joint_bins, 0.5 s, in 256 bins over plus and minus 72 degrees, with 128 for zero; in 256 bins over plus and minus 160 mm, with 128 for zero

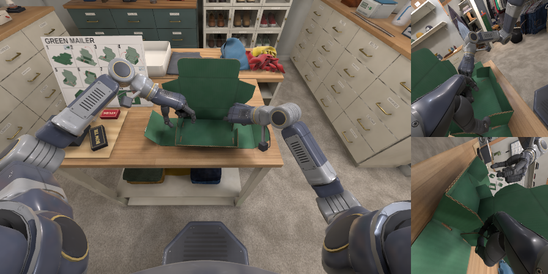R joints 51 42 -66 101 57 -62 -60, 546 -120 47, 56 -1 -83, 20 97 12, 0, tips 16 42 105, 19 56 108, 7 45 63, -11 43 56, -22 42 51. L joints 42 72 -72 81 113 -79 -51, 474 86 117, -14 -22 -97, -5 98 -21, 44, tips 15 -6 120, 15 -87 121, 7 -44 74, -10 -40 66, -21 -39 60. Torso joints 511. Base. Head 0 54. Camera 106 0 543, 58 0 -81, 0 -100 0

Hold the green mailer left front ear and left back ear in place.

128 128 128 128 128 128 128 1 128 128 128 128 128 128 128 128 128 128 128 128 128 128 128 134 124 129 125 132 123 121 116 128 128 128 128 128 128 128 128 128 128 128 128 128 128 128 127 128 128 128 128 128
